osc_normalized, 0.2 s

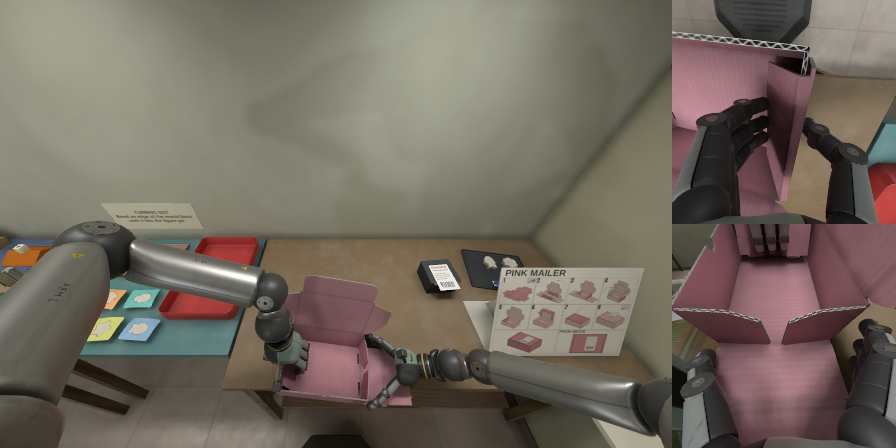R 354 -98 35, 7 92 -38, 100 -7 2, 126, tips 0 -88 137, 23 86 140, 0 85 140, -23 85 140. L 354 131 96, -1 0 -100, 3 100 0, 34, tips 0 27 145, 23 -25 147, 0 -25 146, -23 -25 147. Base. Head 0 41. Camera 138 -1 802, 75 0 -66, 0 -100 0

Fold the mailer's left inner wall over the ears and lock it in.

[0.000, 0.000, 0.000, 0.000, 0.000, 0.000, -1.00, 0.000, 0.000, 0.000, 0.000, 0.002, -0.009, 0.000, 0.000, 0.000, 0.000, 0.000, 0.000, 0.000, 0.006, 0.002, 0.000, 0.000, 0.000, 0.51, 0.000, 0.000, 0.000, 0.000, 0.000, 0.000, 0.000, 0.000, 0.000, 0.000, 0.000, 0.000, 0.000, 0.000, 0.000, 0.000, 0.000]
